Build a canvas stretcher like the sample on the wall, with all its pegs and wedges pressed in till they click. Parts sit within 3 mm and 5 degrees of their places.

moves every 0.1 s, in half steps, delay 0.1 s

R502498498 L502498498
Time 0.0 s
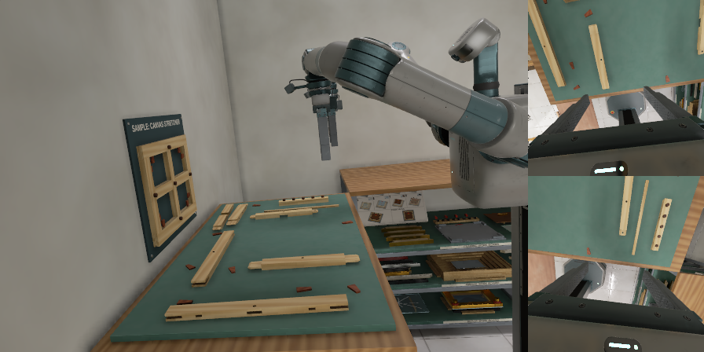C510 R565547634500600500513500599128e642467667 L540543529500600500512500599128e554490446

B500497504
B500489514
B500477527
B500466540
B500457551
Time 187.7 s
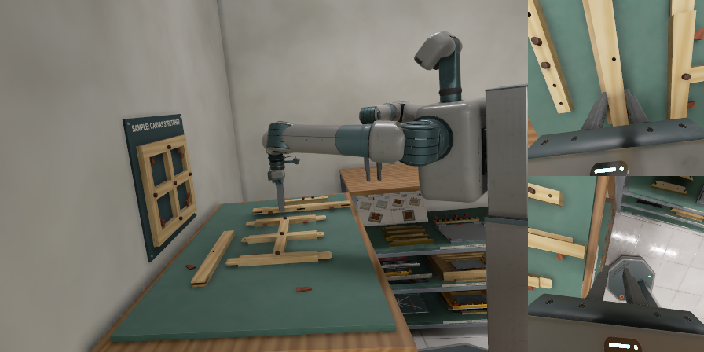C510 R605591645500600500600500497033e660526708 L507610657500600500488500401039e513526572

L560444403500560500500
R500498496 L574454379500574498500
L585468366498582498500
L589480362498586496500
L590490360498588496500e470488402
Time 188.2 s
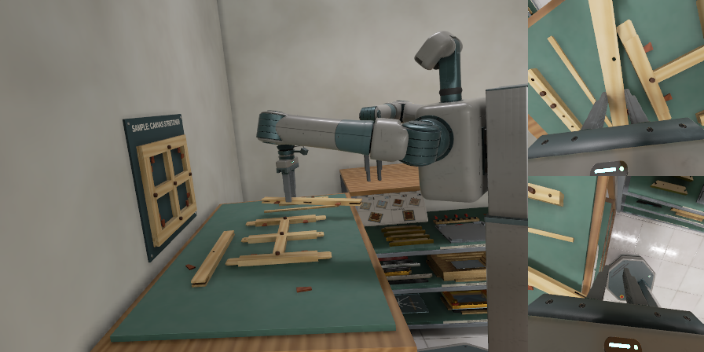C510 R605591644500600500600500497033e660526708 L520600636499600501445500417039e504518551

L588496360498588496500e474492406
L588500360498588498500e478496412
L590506358498588498500e481504415
L590516360498588498500e483512423
L589526364498586498500e486520435
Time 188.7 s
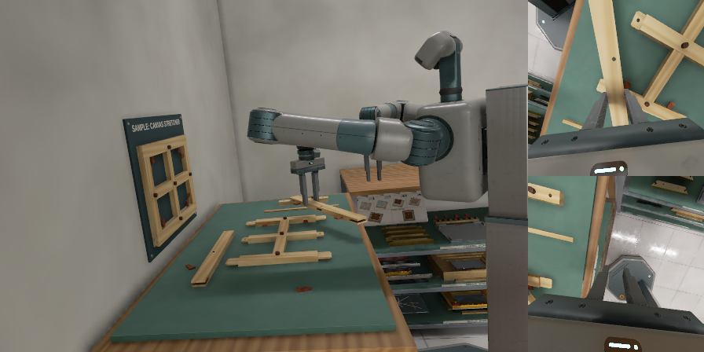C510 R605591644500600500600500497033e660526708 L538600608499600501406499466039e499516531

L576532383496574498500e488524451
L560532407496558498500e491524467
L539530440496536498500e495520484
L522526470498518498500
L509518489
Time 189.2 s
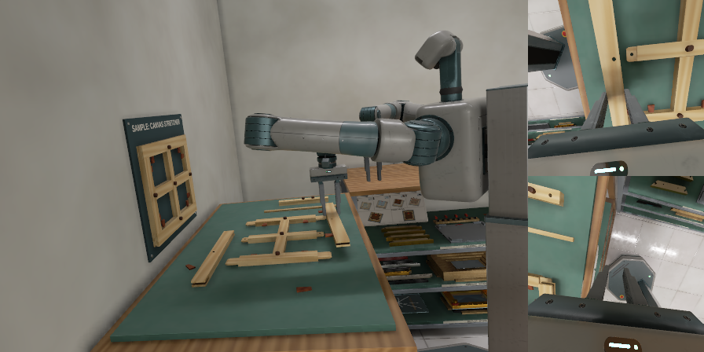C510 R605591644500600500600500497033e660526708 L550607588500600500400500510039e498521524

L504510498
L502504498
hold
hold
hold
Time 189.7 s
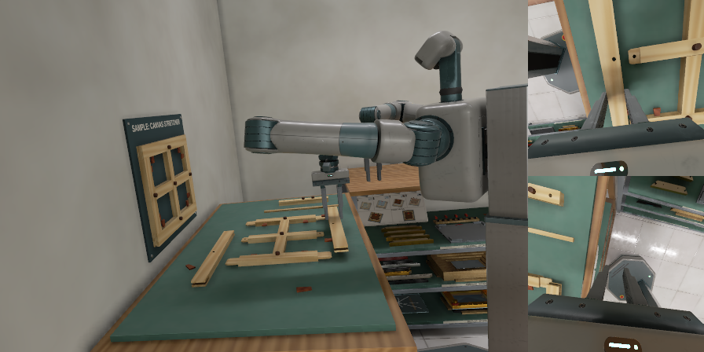C510 R605591644500600500600500497033e660526708 L551609587500600500401500511039e497522524

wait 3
L500518498498502500500
L498534496
L496540496
L494528499
L492514499
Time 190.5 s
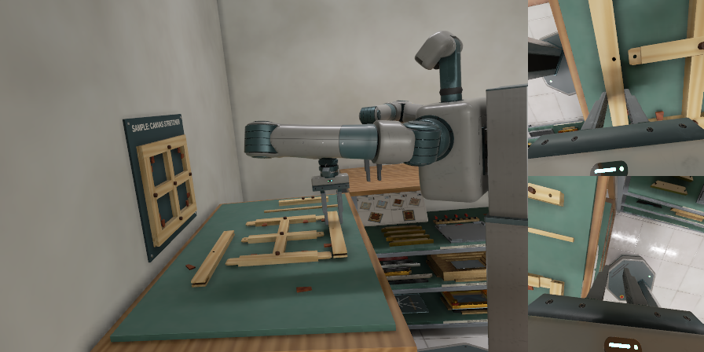C510 R604591645500600500600500497033e660526708 L550614587500600499401500512039e497525525

L488504499
L482500502
L474498502
L470498503
L466498501
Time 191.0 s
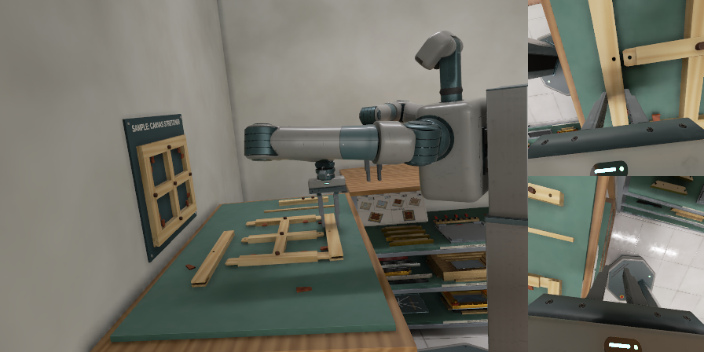C510 R605591644500600500600500497033e660526708 L547615587500600500401500512039e497527523

L466498503
L466498503
L468498503500500502500
L472498502
hold
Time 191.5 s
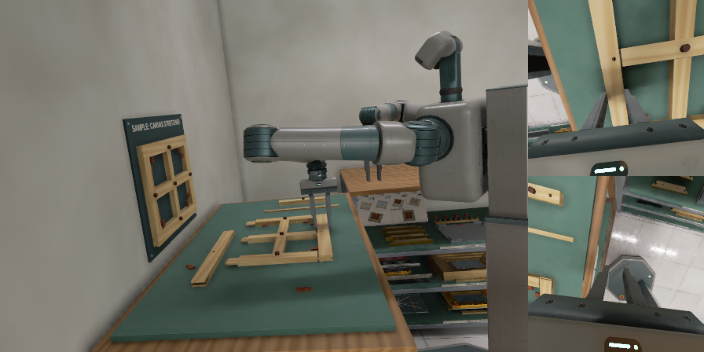C510 R605591644500600500600500497033e660526708 L539615588500600500401500512039e496527518

hold
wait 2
L500498498
hold
L500500498500502500513
hold
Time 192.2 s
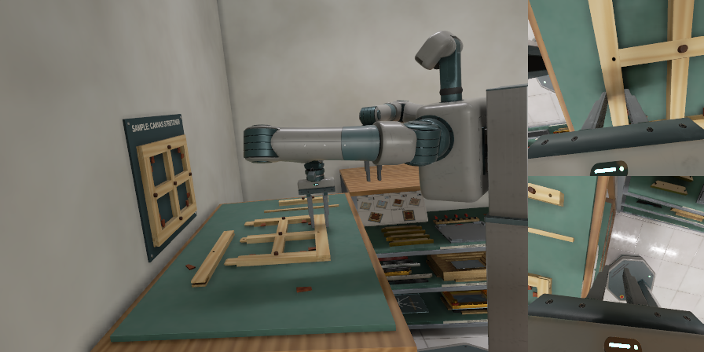C510 R605591645500600500600500497033e660526708 L538615588500600500401500511039e496527517

hold
L502498500
Le500494504
hold
hold
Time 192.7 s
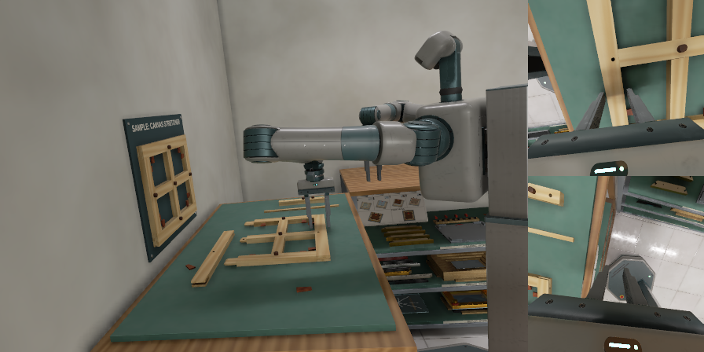C510 R604591644500600500600500497033e660526708 L538615588500600500401500512052e496527517

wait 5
L502500500
hold
hold
hold
L502468498
L498440496
L471426488
